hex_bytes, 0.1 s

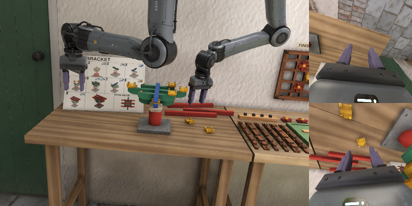R 225 381 1211, -7 99 16, -91 1 -42, 53. L -297 296 1019, 0 100 0, -100 0 -5, 49. Base. Camera 508, 2 32 95, 100 -7 0

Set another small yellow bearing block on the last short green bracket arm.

7FD7FB8D17E97D07A770E8008008008008008007BC800800800
